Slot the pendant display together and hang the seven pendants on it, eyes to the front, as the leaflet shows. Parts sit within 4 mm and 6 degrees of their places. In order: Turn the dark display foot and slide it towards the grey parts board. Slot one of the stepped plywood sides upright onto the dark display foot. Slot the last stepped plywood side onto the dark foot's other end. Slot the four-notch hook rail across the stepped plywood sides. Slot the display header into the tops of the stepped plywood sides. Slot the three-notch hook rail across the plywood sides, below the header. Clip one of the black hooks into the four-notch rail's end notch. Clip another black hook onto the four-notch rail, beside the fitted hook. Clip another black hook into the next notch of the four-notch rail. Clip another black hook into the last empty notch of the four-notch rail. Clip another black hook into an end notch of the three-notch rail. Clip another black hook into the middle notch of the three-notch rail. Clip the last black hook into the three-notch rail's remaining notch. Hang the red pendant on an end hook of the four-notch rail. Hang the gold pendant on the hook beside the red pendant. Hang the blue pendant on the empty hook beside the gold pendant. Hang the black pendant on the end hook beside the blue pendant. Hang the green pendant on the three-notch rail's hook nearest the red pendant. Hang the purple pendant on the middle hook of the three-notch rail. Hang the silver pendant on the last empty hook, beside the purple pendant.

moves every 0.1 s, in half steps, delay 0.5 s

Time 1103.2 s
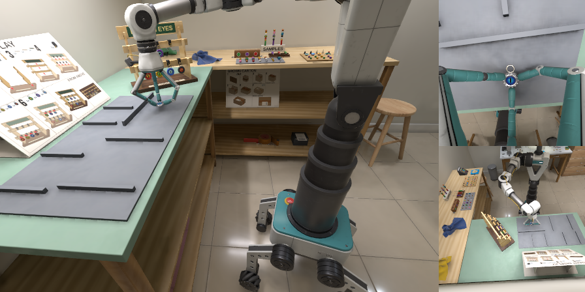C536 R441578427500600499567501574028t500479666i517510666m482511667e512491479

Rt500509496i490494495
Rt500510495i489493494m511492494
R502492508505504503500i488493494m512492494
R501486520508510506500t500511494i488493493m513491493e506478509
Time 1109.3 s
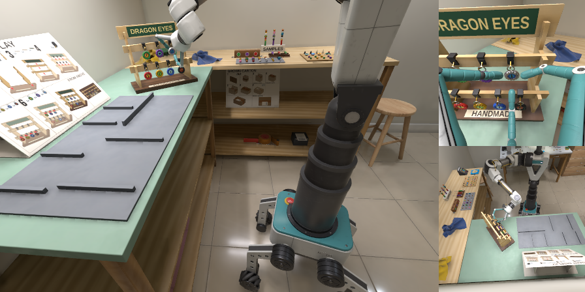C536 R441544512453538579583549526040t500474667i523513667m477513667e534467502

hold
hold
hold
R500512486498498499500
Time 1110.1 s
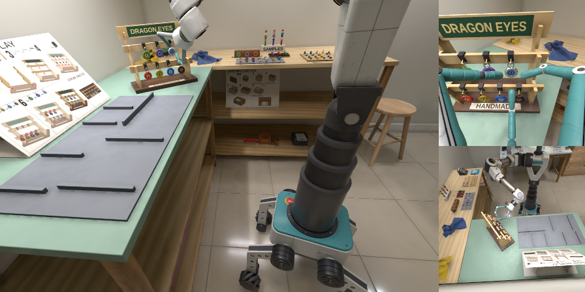C536 R444542508453538580583549526040t500474667i523513667m477513667e534466501

R497596437497490493500
R498586453502492497500
R501566467504494501500
R501540481
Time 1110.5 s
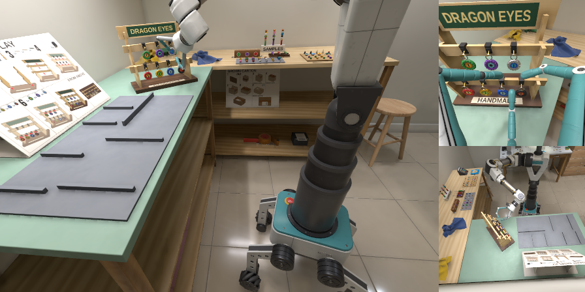C536 R443549503452542577584547526040t500474667i523513667m477513667e531469499

Re491512492
R502506494502498501500
hold
hold
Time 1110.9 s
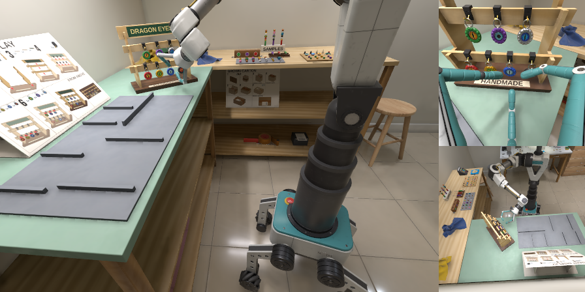C536 R442563494450543575584545530040t500474667i523513667m477513667e524477495

hold
R494500508t500503500i498499500m502499500
R489502517t500508500i493496500m507496500
R482506526t500512500i490494500m510494500
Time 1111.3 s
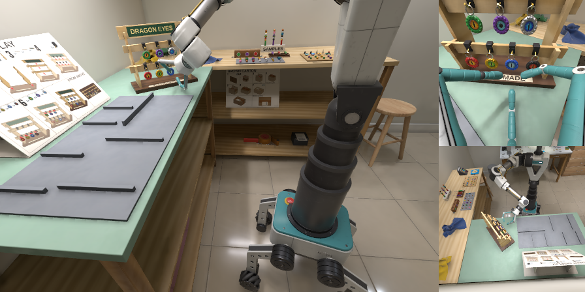C536 R442566493449542575583545531040t500474667i523513667m477513667e523479494

R479506531t500501500i499499500m502499500
R480506530t500505497i494496497m506496497
R483504525t500503500i497498500m503498500
R490502515t500504499i496498499m504498499
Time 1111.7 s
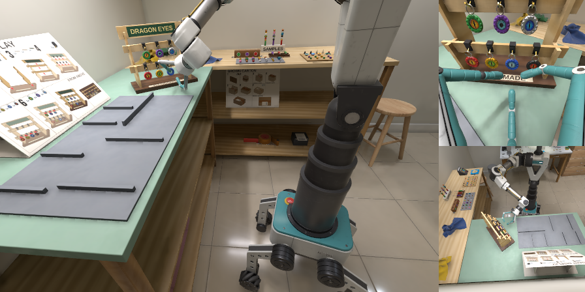C536 R442566494449542575583545532034t500477667i520512667m479512667e523479494

R494500508t500499502i500500502m500500502
R494498508t500501500i498499500m502499500
R491498513t500506497i492496496m508496496
R490498515t500501499i498499499m502499499
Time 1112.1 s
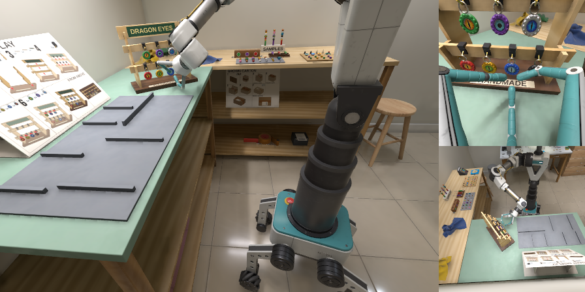C536 R438568499449542575583545531016t500485666i513507666m487507666e524480495

R491498513t500498502i503502502m497501502
R492498512t500497503
R494496508
R498496503
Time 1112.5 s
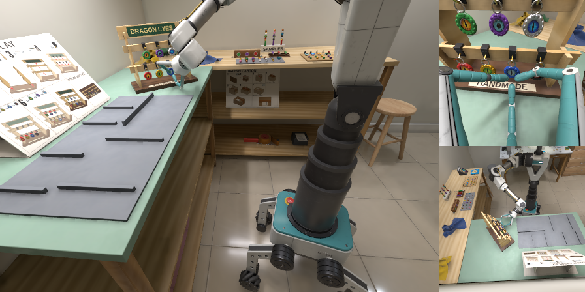C536 R437568501449542575583545531009t500488666i509505666m491505666e524480495

R502496497i501500501
R509498487
R515498479t500497500i503501501m498502500
R516498472t500492500i508504500m493505500
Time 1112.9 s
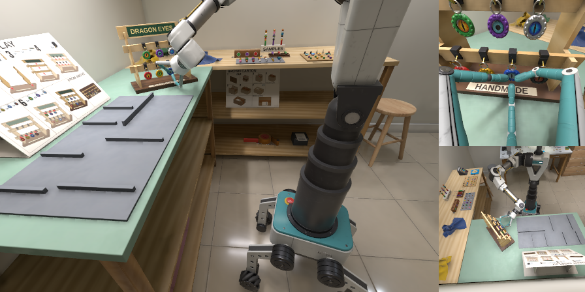C536 R436568503449542575583545531014t500486668i511507667m488506667e525481496

R517496471t500487500i512507500m489507500
R519496472t500488500i511506500m489506500
R519498472i506504500
R514496480
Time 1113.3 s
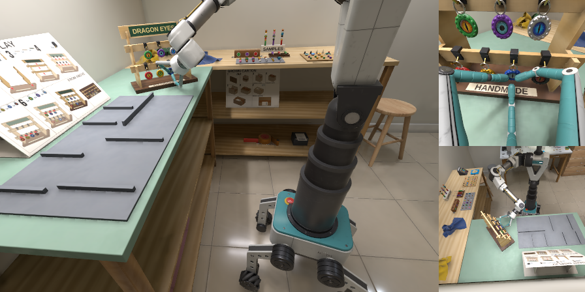C536 R436568502449542575583545531016t500485668i512507668m488507668e525481496

hold
hold
R502498497
hold
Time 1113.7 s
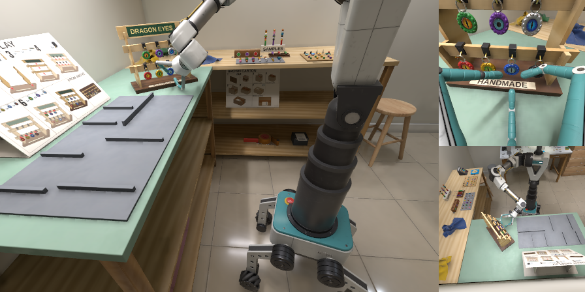C536 R439568499449542575583545532045t500471668i525514668m475514668e524480495

hold
R497498505500502500500t500506500i495497500m505497500
R490498510500504500500t500512500i490494500m510494500
R487496515500506500500t500512500i489494500m511494500
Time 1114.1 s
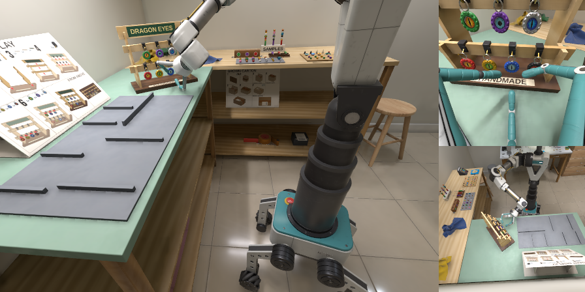C536 R440568497449542575583545532046t500470668i525515668m474515668e524481495

R487496515500506500500t500501499i499499499m501500499
R490496510t500504497i495497497m505497497
Rt500503500i497498500m502499500
R494496508m503498501
R492496512t500500501i499499500m501500500e502498501
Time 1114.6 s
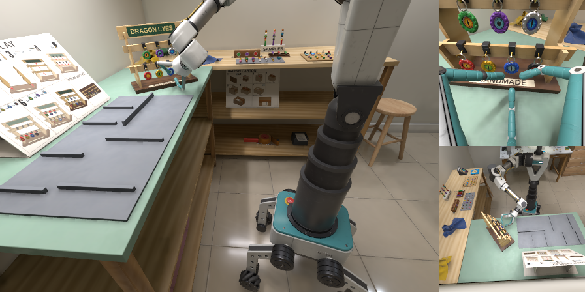C536 R439568499450542576584545530025t500482668i516510668m483509668e524481495

R490496515t500506497i493496496m508496496e502498501
R491496513t500501500i498499500m501499500
R492498512t500505498i495497498m505497498
R494498508t500498502i503502503m497501503
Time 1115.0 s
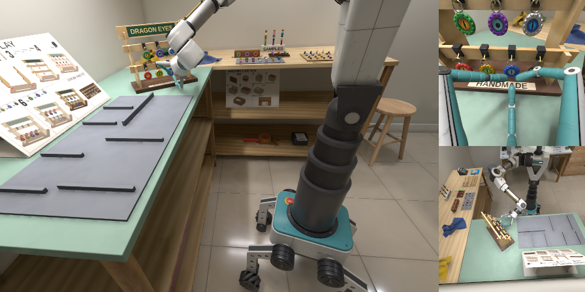C536 R437568501451542576584545529018t500485667i513507667m486508667e523481494

R498498503i503502502
R503498495
R509496487
R515496479t500498500i504502500m498502500
